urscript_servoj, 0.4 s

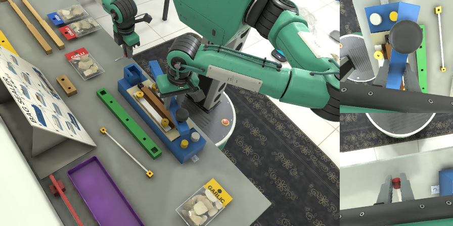R joints 83 45 -92 133 87 -87 96, 378 -147 55, -10 2 -100, 13 99 0, 16. L joints 107 48 -100 116 102 -87 -49, 509 200 171, -1 0 -100, 90 -43 -1, 27. Torso joints 530. Base. Camera 966 497 854, -50 -33 -80, -68 72 13
servoj([1.4489, 0.7856, -1.6134, 2.3231, 1.5149, -1.5222, 1.6723]) # right
rq_move(219) # right
servoj([1.8677, 0.8314, -1.7529, 2.0199, 1.7720, -1.5213, -0.8552]) # left
rq_move(192) # left
set_torso([0.530])
set_base([0.000, 0.000, 0.0000])

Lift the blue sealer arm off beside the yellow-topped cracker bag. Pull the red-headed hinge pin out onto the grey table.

servoj([1.3809, 0.7878, -1.6667, 2.2999, 1.4162, -1.4785, 1.6537]) # right
rq_move(255) # right
servoj([1.8405, 0.9690, -1.7437, 1.9032, 1.7313, -1.5681, -1.5135]) # left
rq_move(254) # left
set_base([0.000, 0.000, -0.0006])
